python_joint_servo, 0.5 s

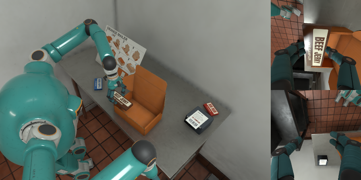R joints 72 113 -47 109 112 -86 -92, 383 -449 246, 14 5 -99, -39 92 -1, 78, tips 0 -48 146, 12 46 147, -12 47 147. L joints 110 52 -83 118 96 -69 -62, 396 23 147, 10 -18 -98, 88 47 0, 51, tips 0 33 145, 12 -35 146, -12 -35 147. Torso joints 464. Base. Camera 253 -648 972, 23 63 -74, 95 -32 2
right.servo_j([1.251, 1.977, -0.829, 1.909, 1.963, -1.501, -1.604])
right.gripper.move(0.078)
right.move_thumb(0.000, -0.048, 0.146)
right.move_index(0.012, 0.046, 0.147)
right.move_middle(-0.012, 0.047, 0.147)
left.servo_j([1.926, 0.910, -1.452, 2.066, 1.670, -1.211, -1.080])
left.gripper.move(0.051)
left.move_thumb(0.000, 0.033, 0.145)
left.move_index(0.012, -0.035, 0.146)
left.move_middle(-0.012, -0.035, 0.147)
torso.move(0.464)
base.move(0.000, 0.000, 0.000)

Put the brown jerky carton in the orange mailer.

right.servo_j([1.250, 1.978, -0.830, 1.909, 1.965, -1.500, -1.606])
right.move_thumb(0.000, -0.049, 0.146)
right.move_index(0.012, 0.047, 0.147)
left.servo_j([1.913, 0.701, -1.471, 1.712, 1.679, -1.209, -1.242])
left.gripper.move(0.036)
left.move_thumb(0.000, 0.008, 0.137)
left.move_index(0.012, -0.014, 0.141)
left.move_middle(-0.012, -0.013, 0.142)
